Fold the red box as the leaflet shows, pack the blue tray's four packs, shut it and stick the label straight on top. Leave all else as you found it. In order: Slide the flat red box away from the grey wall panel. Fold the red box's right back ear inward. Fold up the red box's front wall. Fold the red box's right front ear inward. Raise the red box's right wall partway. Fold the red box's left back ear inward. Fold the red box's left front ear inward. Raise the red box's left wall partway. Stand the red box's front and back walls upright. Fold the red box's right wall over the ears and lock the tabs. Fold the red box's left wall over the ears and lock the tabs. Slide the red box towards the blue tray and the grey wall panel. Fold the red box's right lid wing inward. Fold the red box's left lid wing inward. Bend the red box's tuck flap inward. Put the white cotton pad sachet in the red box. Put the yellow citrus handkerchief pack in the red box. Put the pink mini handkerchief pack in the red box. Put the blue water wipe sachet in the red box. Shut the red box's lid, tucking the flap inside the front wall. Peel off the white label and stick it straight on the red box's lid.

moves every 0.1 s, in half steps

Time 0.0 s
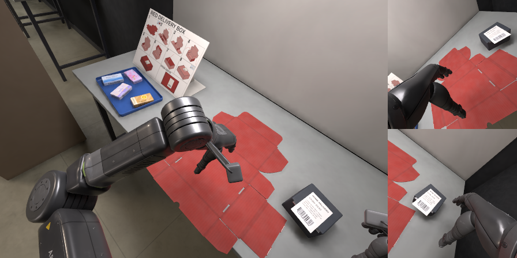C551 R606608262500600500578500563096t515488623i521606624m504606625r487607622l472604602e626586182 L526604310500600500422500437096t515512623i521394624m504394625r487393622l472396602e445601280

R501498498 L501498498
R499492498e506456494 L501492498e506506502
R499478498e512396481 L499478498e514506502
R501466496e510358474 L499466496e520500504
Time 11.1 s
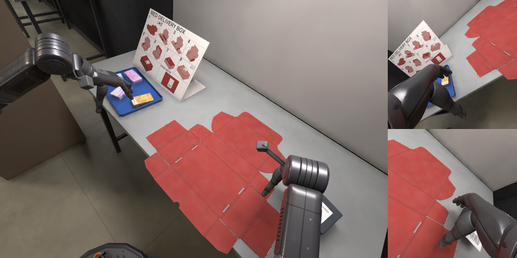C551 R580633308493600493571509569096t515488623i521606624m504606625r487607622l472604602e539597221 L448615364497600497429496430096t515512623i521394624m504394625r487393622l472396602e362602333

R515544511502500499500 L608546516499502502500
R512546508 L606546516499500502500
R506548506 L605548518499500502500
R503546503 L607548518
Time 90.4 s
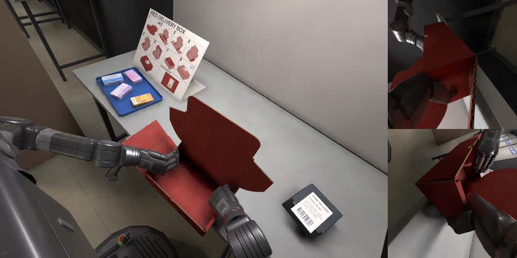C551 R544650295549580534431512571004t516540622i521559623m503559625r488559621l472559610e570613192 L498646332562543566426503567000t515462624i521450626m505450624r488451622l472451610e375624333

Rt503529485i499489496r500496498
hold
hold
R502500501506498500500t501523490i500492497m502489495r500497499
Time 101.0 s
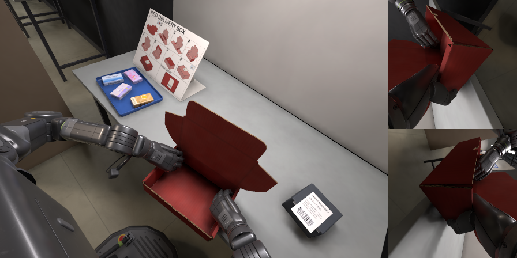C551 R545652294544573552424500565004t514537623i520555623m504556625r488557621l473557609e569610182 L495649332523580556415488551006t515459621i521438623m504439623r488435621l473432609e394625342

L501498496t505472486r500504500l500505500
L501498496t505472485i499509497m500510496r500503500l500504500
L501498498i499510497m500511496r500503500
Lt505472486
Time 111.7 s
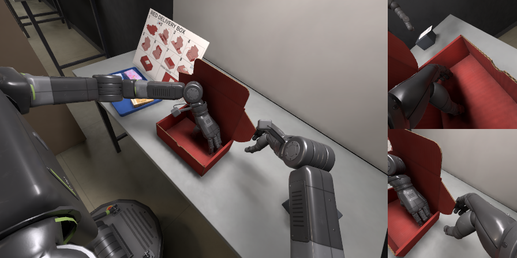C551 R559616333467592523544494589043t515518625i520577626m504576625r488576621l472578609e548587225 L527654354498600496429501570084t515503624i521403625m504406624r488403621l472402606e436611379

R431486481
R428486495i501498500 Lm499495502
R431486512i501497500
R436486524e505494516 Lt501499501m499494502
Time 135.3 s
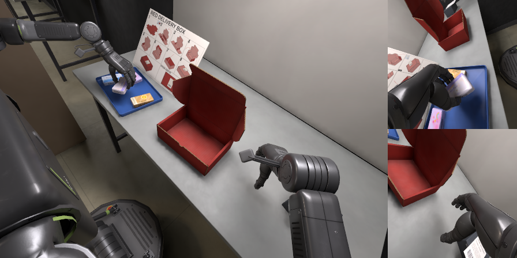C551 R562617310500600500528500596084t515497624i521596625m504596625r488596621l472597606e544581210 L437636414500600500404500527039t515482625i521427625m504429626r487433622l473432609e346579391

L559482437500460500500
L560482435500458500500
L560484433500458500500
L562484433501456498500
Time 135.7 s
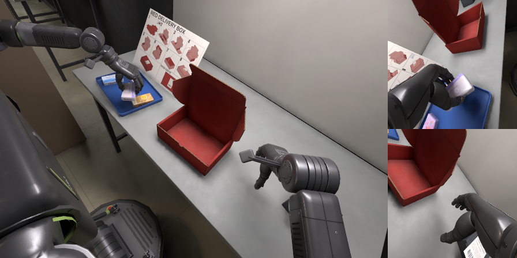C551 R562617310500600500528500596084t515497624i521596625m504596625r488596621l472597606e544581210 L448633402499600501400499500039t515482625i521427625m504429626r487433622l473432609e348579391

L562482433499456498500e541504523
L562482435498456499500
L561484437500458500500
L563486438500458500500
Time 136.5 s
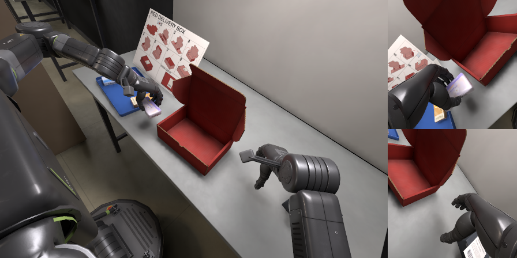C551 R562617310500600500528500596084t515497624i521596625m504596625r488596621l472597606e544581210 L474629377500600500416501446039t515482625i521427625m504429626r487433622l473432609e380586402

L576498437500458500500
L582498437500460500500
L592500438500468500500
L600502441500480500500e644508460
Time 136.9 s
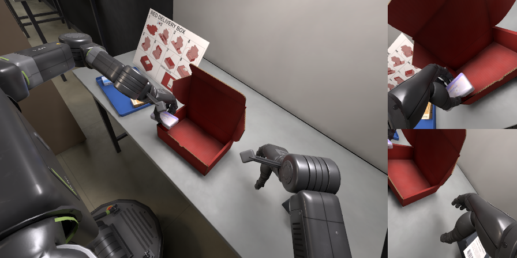C551 R562617310500600500528500596084t515497624i521596625m504596625r488596621l472597606e544581210 L490629365500600500432500427039t515482625i521427625m504429626r487433622l473432609e410590400

L603504444500490500500e629502454
L606504447500498500500e614498449
L606504449e602500446
L605504451501504498500e593498441
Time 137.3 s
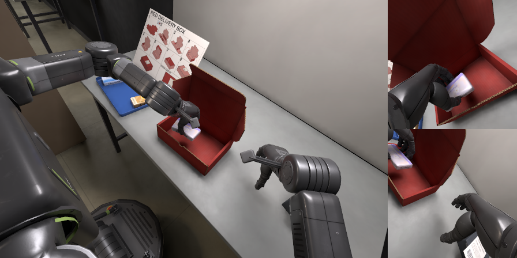C551 R562617310500600500528500596084t515497624i521596625m504596625r488596621l472597606e544581210 L512630354499600500433499426039t515482625i521427625m504429626r487433622l473432609e434590390

L599518457e581504441
L588536464501504498500
L564566482
L536586498
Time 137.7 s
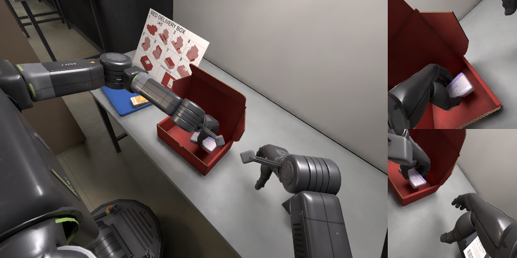C551 R562617309500600500528500596084t515497624i521596625m504596625r488596621l472597606e544581210 L528639348499600500432500427039t515482625i521427625m504429626r487433622l473432609e447592379

L512584510
L501562509
L499542504e497516495
L498530501
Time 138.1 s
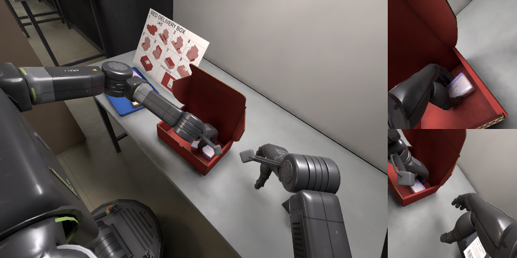C551 R562617310500600500528500596084t515497624i521596625m504596625r488596621l472597606e544581210 L529651349500600500432500427039t515482625i521427625m504429626r487433622l473432609e446599377

L498518499
hold
hold
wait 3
L496498501
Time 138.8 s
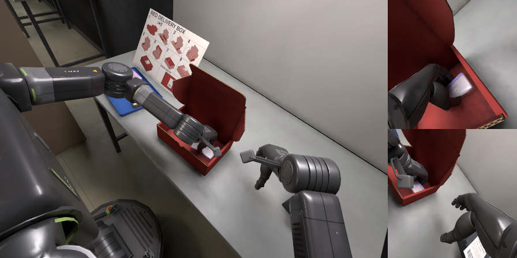C551 R562617310500600500528500596084t515497624i521596625m504596625r488596621l472597606e544581210 L529653349500600500432500427039t515482625i521427625m504429626r487433622l473432609e446600377

hold
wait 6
L498496501
L496490499t499500500i500498501m500497500r500496500l499496501
L494472498t500508500i500490501m500488500r500487501l500488501
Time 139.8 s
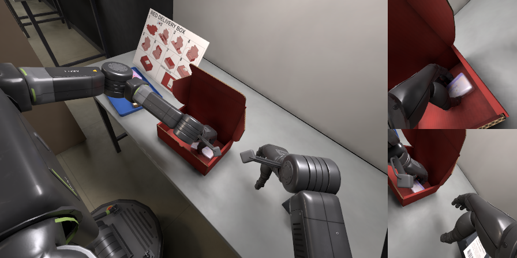C551 R562617310500600500528500596084t515497624i521596625m504596625r488596621l472597606e544581210 L528653349500600500432500427040t515482625i521427625m504429626r487432622l473432609e446600377

L492450493t500514500i500483500m500482500r500478500l499480500
L488418492t500514499i500485499m500484499r501482499l500480498
L480398492r501487499e504450514
L455404505500498500500t500504500e484452531
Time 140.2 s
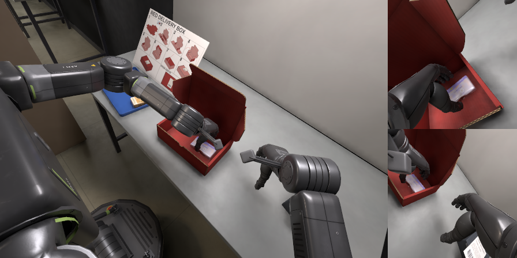C551 R562617310500600500528500596084t515497624i521596625m504596625r488596621l472597606e544581210 L527639348500600500432500427072t515497624i521410625m504410625r488411622l472409608e446594379

L427430521i500499500l500498499
L402462539
L391480550499498502500
L383494554499496502500e403500558
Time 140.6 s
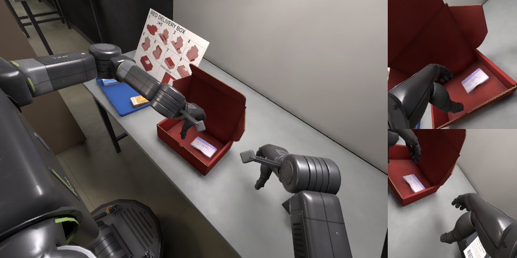C551 R562617310500600500528500596084t515497624i521596625m504596625r488596621l472597606e544581210 L511629354500600500433501426074t515498625i521409625m504409625r488408622l473410609e435590389

L384496552e393498555
L386496553500506500500e380494551
L392496553499516502500e369494546
L415498547499528502500e372490534
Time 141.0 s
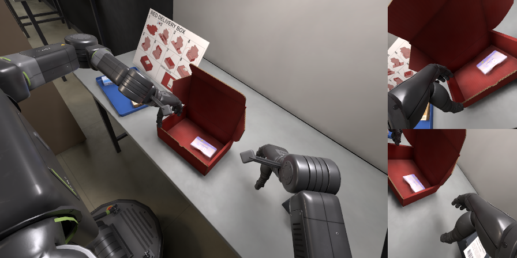C551 R562617310500600500528500596084t515497624i521596625m504596625r488596621l472597606e544581210 L489629365500600500430501429074t515498625i521409625m504409625r488408622l473410609e412589400

L438498538499538502500
L455498532500542500500
L460498529500544500500
L462498530500544500500
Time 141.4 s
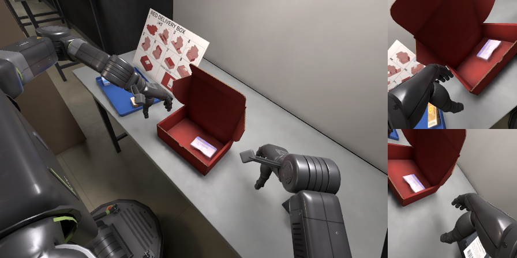C551 R562617310500600500528500596084t515497624i521596625m504596625r488596621l472597606e544581210 L479629372500600500414500450074t515498625i521409625m504409625r488408622l473410609e391587403

L462498528500544500500
L462500530498542499500
L462500530498542499500
L462498530500542500500
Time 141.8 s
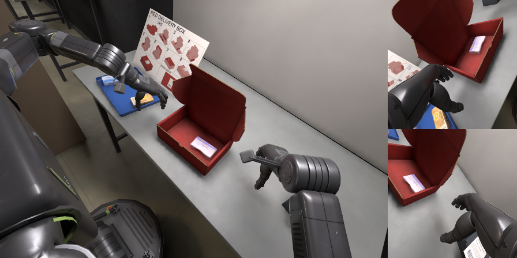C551 R562617310500600500528500596084t515497624i521596625m504596625r488596621l472597606e544581210 L472629378500600500403500477074t515498625i521409625m504409625r488408622l473410609e375584402

L463498531500544500500
L463498531500544500500
L465502531501544498500
L469508534501544498500
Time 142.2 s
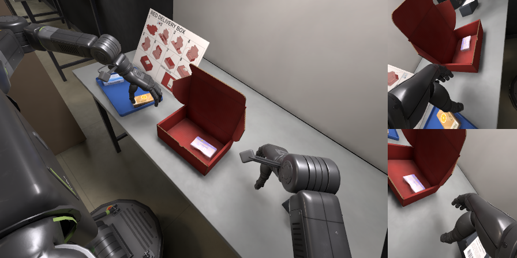C551 R562617310500600500528500596084t515497624i521596625m504596625r488596621l472597606e544581210 L465629384500600500400500506074t515498625i521409625m504409625r488408622l473410609e364582399

L474512538500544500500
L479516542500544500500
L481520542500544500500
L482522545502544501500
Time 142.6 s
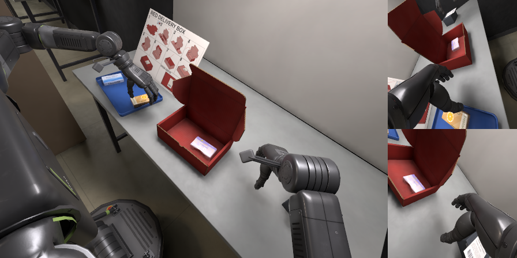C551 R562617310500600500528500596084t515497624i521596625m504596625r488596621l472597606e544581210 L461632392500600500406501534074t515498625i521409625m504409625r488408622l473410609e362583398

L483522543502544501500
L483520543500544500500e525508508
L482520545500544500500e529508509
L482520545500544500500e533508510
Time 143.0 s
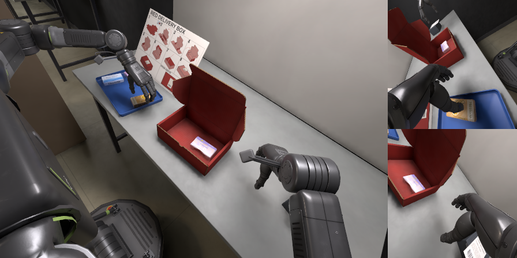C551 R562617310500600500528500596084t515497624i521596625m504596625r488596621l472597606e544581210 L458636400500600499420501560074t515498625i521409625m504409625r488408622l473410609e366585399

L482522545502544501500
L485520543502544501500
L485518541502542501500
L487516536500536500500
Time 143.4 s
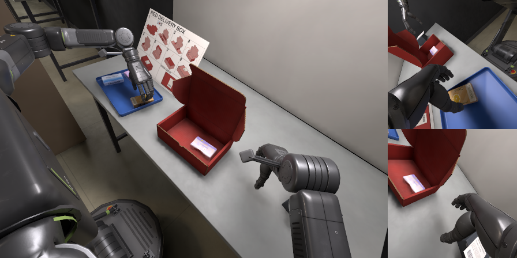C551 R562617310500600500528500596084t515497624i521596625m504596625r488596621l472597606e544581210 L455641409500600500441500580074t515498625i521409625m504409625r488408622l473410609e373587401

L490512526500526500500
L494506513
hold
hold
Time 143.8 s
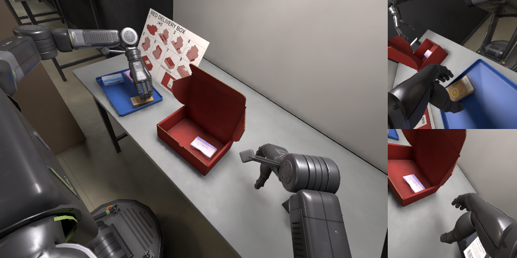C551 R562617310500600500528500596084t515497624i521596625m504596625r488596621l472597606e544581210 L453643413500600500450500587074t515498625i521409625m504409625r488408622l473410609e377588401

hold
L498498499
L498500499500502500500
L494514498
L493526496500502500500
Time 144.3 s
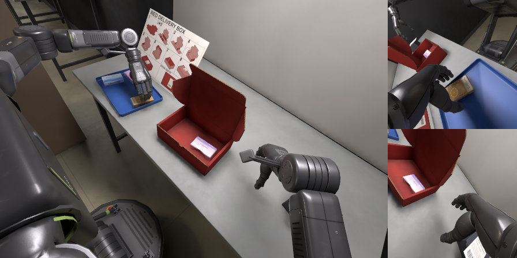C551 R562617310500600500528500596084t515497624i521596625m504596625r488596621l472597606e544581210 L453644413500600500451500587074t515498625i521409625m504409625r488408622l473410609e377588401

L490530497500502500500
L489522503
L488510511
L486502519
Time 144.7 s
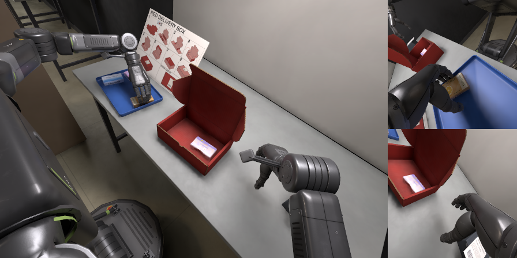C551 R562617310500600500528500596084t515497624i521596625m504596625r488596621l472597606e544581210 L451648414500600500452500588074t515498625i521409625m504409625r488408622l473410609e377590401

L484498524
L482498526
L484498524
L488498519
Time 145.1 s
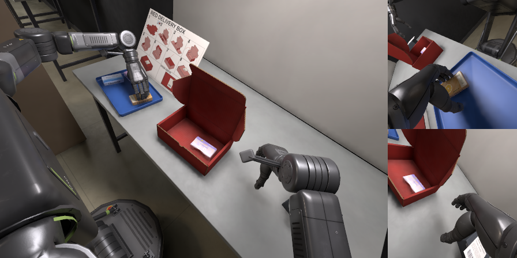C551 R562617310500600500528500596084t515497624i521596625m504596625r488596621l472597606e544581210 L448648419500600499452501588074t515498625i521409625m504409625r488408622l473410609e377590401

L497498503
L505498491e501492502
L509502484
L507506483
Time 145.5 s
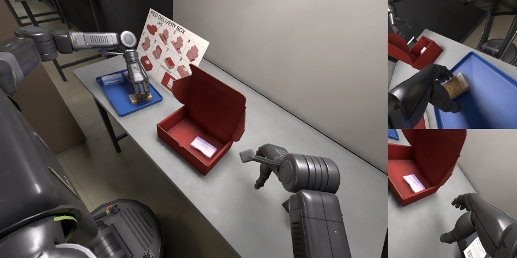C551 R562617310500600500528500596084t515497624i521596625m504596625r488596621l472597606e544581210 L449649418500600500452500588074t515498625i521409625m504409625r488408622l473410609e377589401

L504516489
L500524494
L498518499
hold
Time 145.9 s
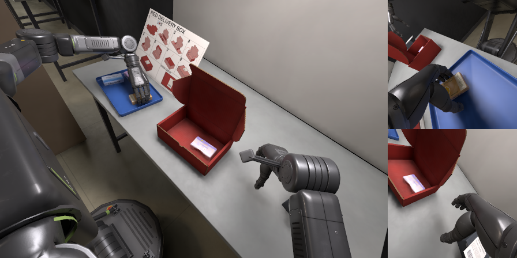C551 R562617310500600500528500596084t515497624i521596625m504596625r488596621l472597606e544581210 L449653417500600500452500588074t515498625i521409625m504409625r488408622l473410609e377591401

hold
L501498498
hold
Lt500496499i500506500m500506500r500505500l500504500
Lt500490499m500511500r500510500
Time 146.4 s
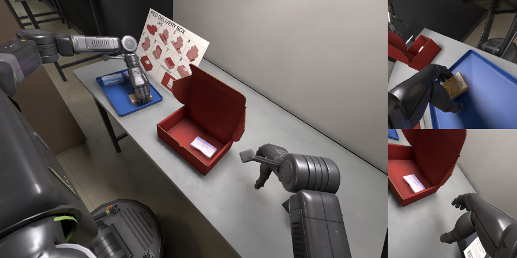C551 R562617310500600500528500596084t515497624i521596625m504596625r488596621l472597606e544581210 L450653417500600500452500588069t515496624i521412625m504412625r488411622l473414610e377591401

Lt500490500i500506501m500505501r500510500l499503500
Lt500494500i500506500m500505500r500504500l499499499
Lt500499500i500501500m501500500r500504500l499499498
Lt500497500i500502500m501502500r500504500l499502498
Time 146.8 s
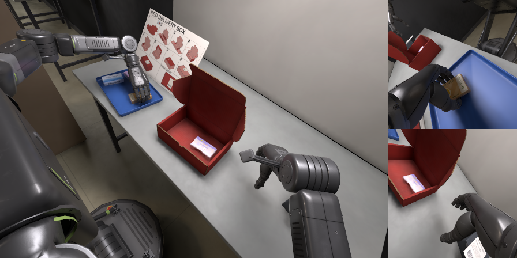C551 R562617310500600500528500596084t515497624i521596625m504596625r488596621l472597606e544581210 L450653417500600500452500588056t515488624i521417625m504418625r488419622l473417611e377591401

Lt500499500i500502500m500502500r500501500l499497499
Lt500497500m500501500r500503500l499499499
Lt500496500i500503500m500501500r500504500l500504500
Lm500501500l500507500
